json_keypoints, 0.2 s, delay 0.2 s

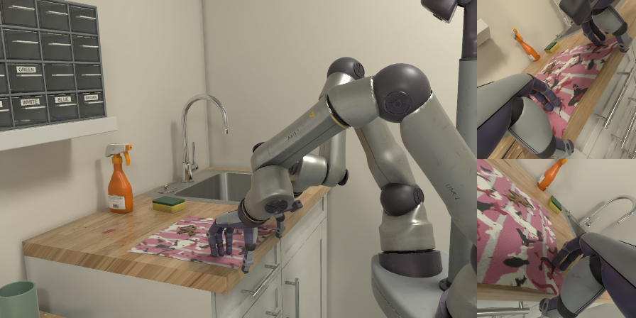R 391 -222 9, -3 -27 -96, 56 -80 21, 62, tips 16 12 137, 26 90 138, 5 91 138, -15 91 134. L 497 -25 8, 11 -16 -98, -50 84 -19, 63, tips 17 -12 137, 26 -91 138, 6 -92 138, -15 -91 134. Camera 548 924 411, -7 -98 -18, -100 8 -4
{"right": {"points": [393.9, -189.9, 124.1, 368.0, -189.4, 0.0, 413.7, -254.9, 17.1], "thumb": [16.5, 12.1, 136.6], "index": [26.0, 90.0, 137.8], "middle": [5.5, 90.7, 138.0], "ring": [-15.4, 91.4, 133.9]}, "left": {"points": [484.4, -5.6, 126.0, 476.4, 9.9, 0.3, 518.2, -59.7, 16.3], "thumb": [16.6, -12.0, 137.2], "index": [26.1, -90.5, 138.0], "middle": [5.5, -91.9, 138.2], "ring": [-15.4, -91.2, 133.9]}}

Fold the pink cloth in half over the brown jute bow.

{"right": {"points": [390.6, -188.5, 122.8, 367.9, -193.4, -0.2, 407.9, -250.7, 15.5], "thumb": [16.5, 17.1, 136.6], "index": [25.0, 84.9, 137.8], "middle": [5.5, 85.7, 138.0], "ring": [-15.4, 86.4, 133.9]}, "left": {"points": [480.9, -4.0, 124.0, 474.7, 6.5, -0.9, 511.8, -55.1, 13.6], "thumb": [16.6, -16.0, 137.2], "index": [26.1, -85.5, 138.0], "middle": [5.5, -85.7, 138.2], "ring": [-15.4, -86.2, 133.9]}}
